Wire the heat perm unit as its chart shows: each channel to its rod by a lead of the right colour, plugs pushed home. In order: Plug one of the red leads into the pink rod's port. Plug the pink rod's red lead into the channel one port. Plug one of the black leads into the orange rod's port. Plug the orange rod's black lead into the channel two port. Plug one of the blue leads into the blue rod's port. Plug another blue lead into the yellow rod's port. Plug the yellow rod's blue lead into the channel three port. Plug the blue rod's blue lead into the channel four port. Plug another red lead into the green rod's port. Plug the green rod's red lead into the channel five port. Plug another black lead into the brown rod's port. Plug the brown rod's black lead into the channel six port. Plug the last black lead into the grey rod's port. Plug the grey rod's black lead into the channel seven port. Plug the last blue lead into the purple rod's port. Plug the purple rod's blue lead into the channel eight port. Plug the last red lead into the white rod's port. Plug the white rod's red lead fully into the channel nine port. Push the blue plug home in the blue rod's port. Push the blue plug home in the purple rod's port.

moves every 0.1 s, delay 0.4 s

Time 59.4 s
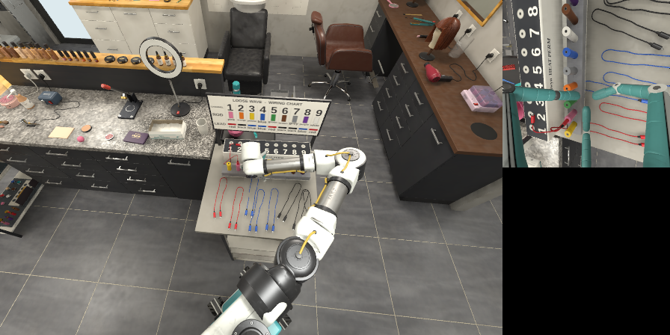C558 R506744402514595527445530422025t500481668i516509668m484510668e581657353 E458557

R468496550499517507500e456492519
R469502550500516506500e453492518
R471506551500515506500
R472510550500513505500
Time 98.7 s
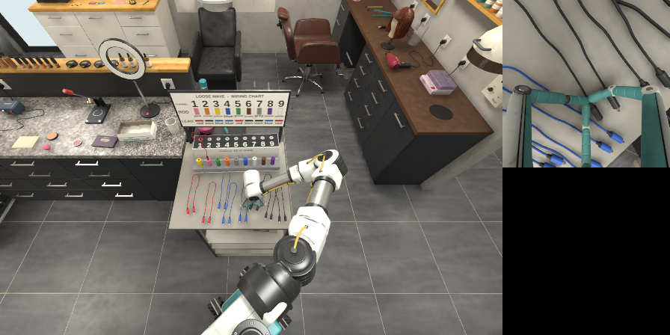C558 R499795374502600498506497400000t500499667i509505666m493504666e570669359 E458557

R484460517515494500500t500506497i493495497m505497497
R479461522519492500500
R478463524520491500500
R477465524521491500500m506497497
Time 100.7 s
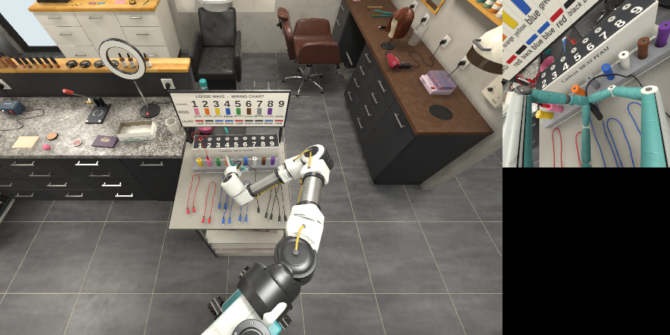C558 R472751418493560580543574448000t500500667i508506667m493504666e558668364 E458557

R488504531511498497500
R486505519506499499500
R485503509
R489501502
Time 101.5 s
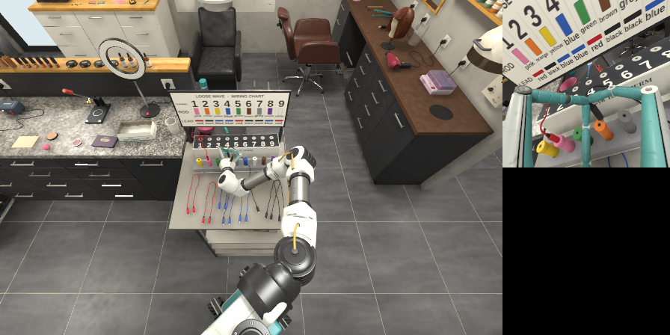C558 R462748441490531595553582479000t500500667i508506667m493504666e544674367 E458557

hold
hold
R500498497
hold
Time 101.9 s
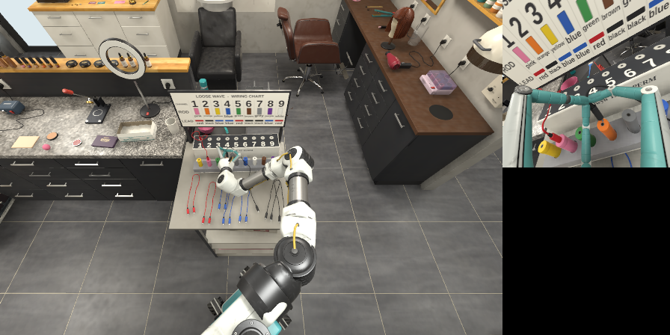C558 R461748441490531595552582479000t500500667i508506667m493504666e543674367 E458557

hold
hold
R499502498
R497505498
R496506498
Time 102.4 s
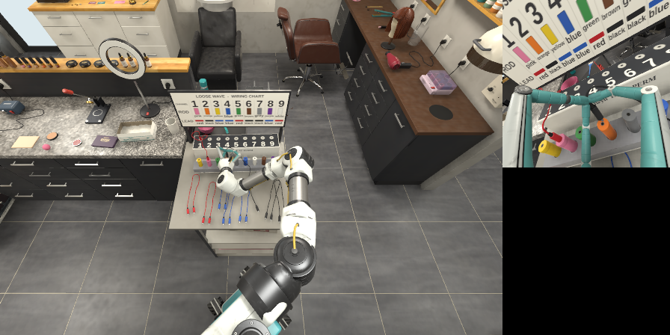C558 R461748441490531595552582479000t500500667i508506667m493504666e543674367 E458557

R497505499
R498505501
R498506502
R498507503
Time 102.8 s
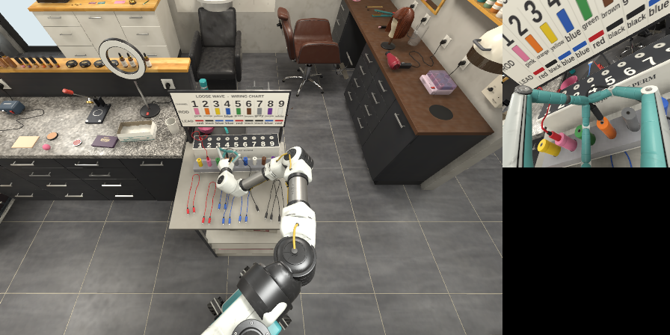C558 R460749441490531595552582479000t500500667i508506667m493504666e542675367 E458557

R498506501
R500504498500500501500
R501501494500500502500
R502500492500501502500t500507496i491494495m507496496
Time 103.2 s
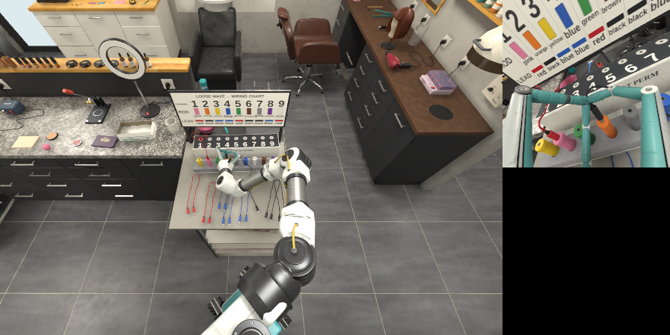C558 R459752442490531595552582479000t500500667i508506667m493504666e540676367 E458557

R502499491500501503500t500508495i490494494m509495495
R502500491500501503500t500510494i488493493m511495494
R502501492t500511493i486492492m512494493
R502505493t500512492i485491491m513493491
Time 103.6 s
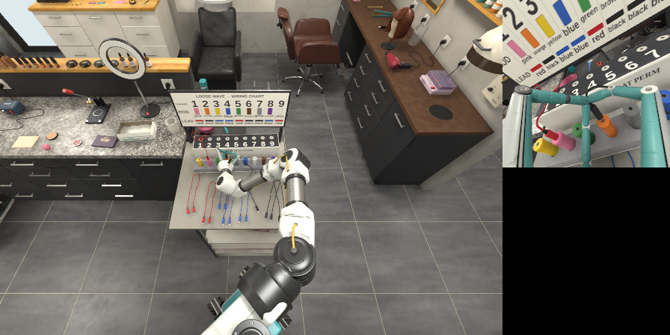C558 R459753442489531595551583479000t500500667i508505667m493504666e540678367 E458557

R501508495499500501500t500514490i483490489m515492489
R500512497
R501515498m515493490e495506499
R501515498t500514491e495506499
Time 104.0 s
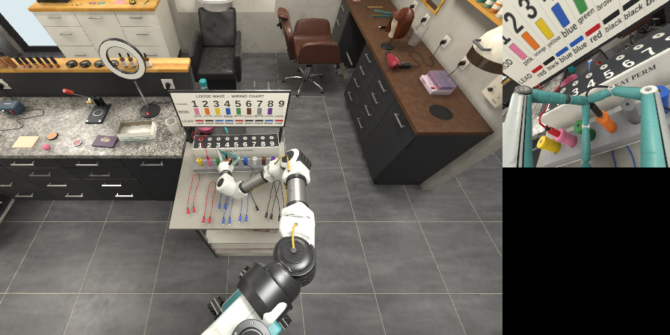C558 R460753440490530595548585478000t500500667i508505667m494503667e541678367 E458557

R502515497500500499500e495505499
R502511497
R503511496
R502508497
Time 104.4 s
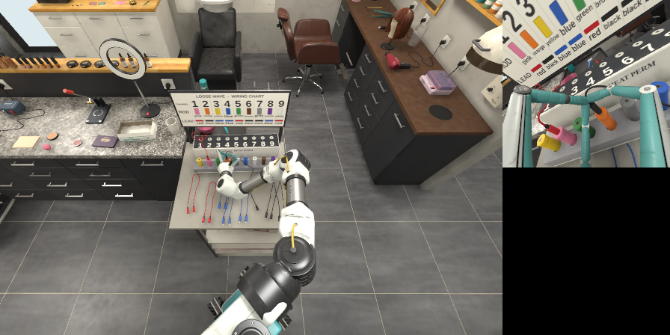C557 R459755440489531594547585478000t500499666i508503666m494502666e540679368 E458557

R502505498
R501502499
R501500500
R501500499
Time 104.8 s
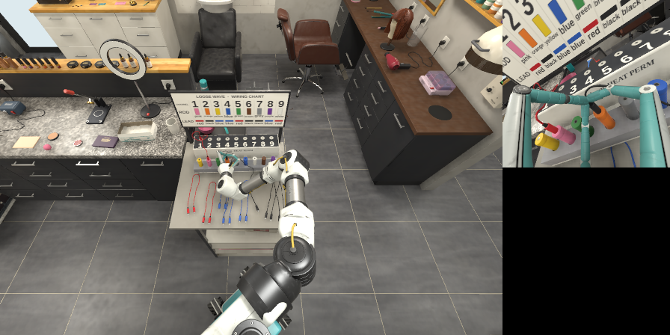C557 R460756440489531595548585478000t500499666i508503666m494502666e539680368 E458557

R501500499
hold
hold
Rt500511492i486492491m512494491
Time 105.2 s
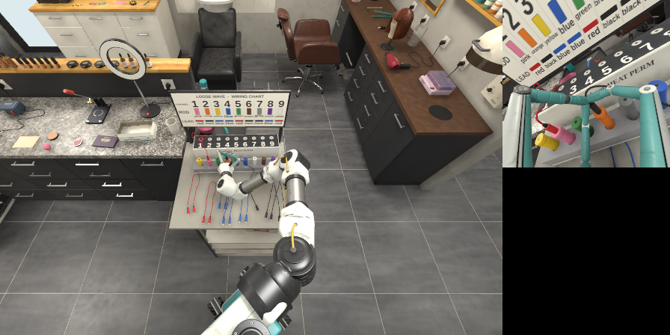C557 R460756440489531594548585477000t500499666i508503666m494502666e540679367 E458557

R500500498t500500497i494497496m504499496
R500500497t500487500i504503500m494505500
Rt500483502i508506502m491507502
R501498495t500482503i507508502m490507503
R501497493t500492502i505504501
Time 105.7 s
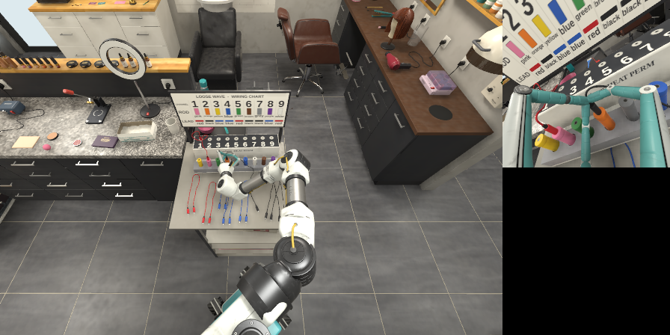C557 R460755440490531594548585477000t500500666i508504666m494502666e540679367 E458557

R501497490t500499500i501501500m498501500
R501496488
R501494485
R502491483
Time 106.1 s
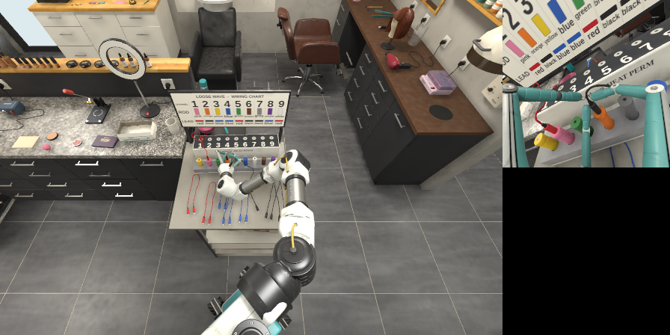C558 R460756439489531594548585477022t500482667i515509668m486508667e540679366 E458557

R504488478499500500500
R508487474496500499500
R515489468491498498500
R522493463485497496500e536480496
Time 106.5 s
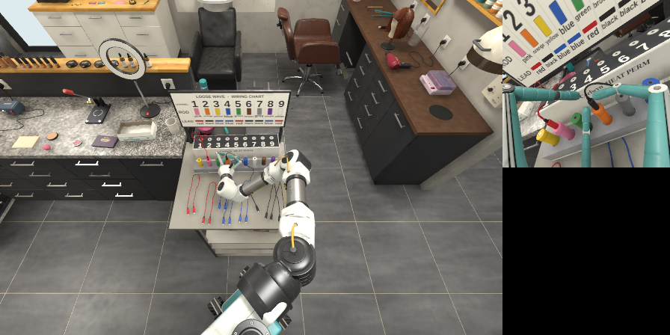C558 R461755435489531594548585478025t500481668i516510668m484509667e541679366 E458557

R529497460481496495500e543477493
R530499458479496495500
R531501458479496495500
R531504458478496495500
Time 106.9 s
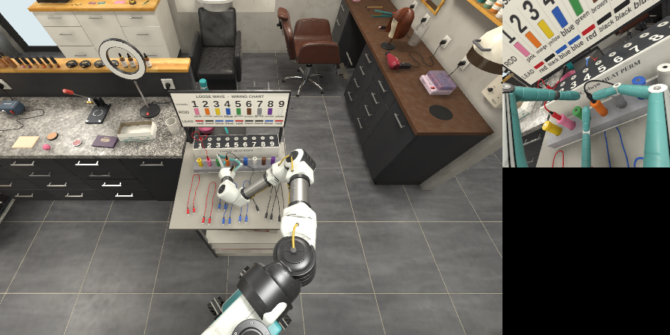C558 R463752427489535593549583474025t500481668i516510668m484509667e546677366 E458557

R532510458478495495500
R533517458478495495500
R533525460480495495500
R533532463481495496500
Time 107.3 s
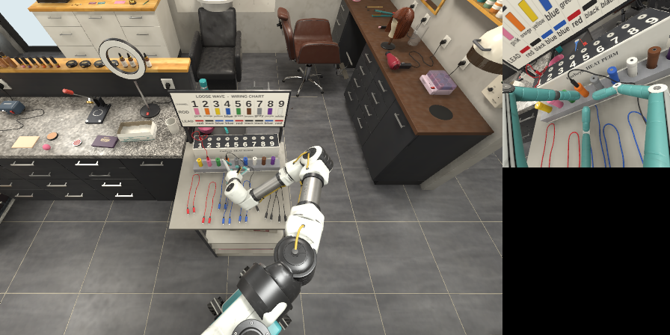C558 R473753413488556582555572459025t500481668i516510668m484509667e561669363 E458557

R532538466482495497500
R531540468483495497500
R528538470485496497500
R524533475488497498500e516502488
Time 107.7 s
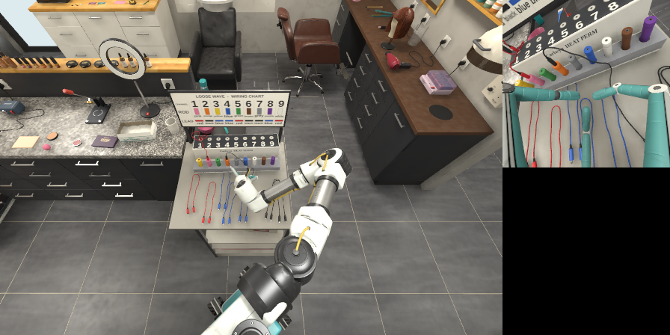C558 R484760398487575564562557446025t500481668i516510668m484509667e574665357 E458557

R516522483492498499500e512504490
Re507502494
hold
R500499499
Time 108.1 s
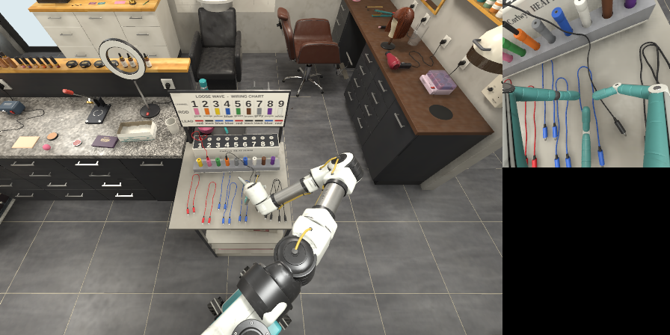C558 R494774386487587547567543439025t500481668i516510668m484509667e582665352 E458557

hold
R501500498499500499500
R502505493493499497500
R503511489487499495500
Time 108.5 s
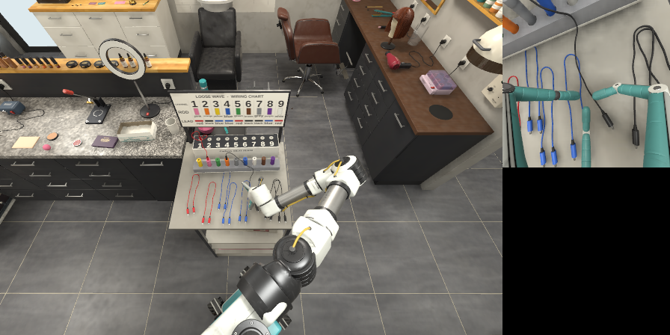C558 R498780382487590541568538438025t500481668i516510668m484509667e584666350 E458557

R504515485482498494500
R505517484480498494500
R506517483480498493500
R506518484481498493500
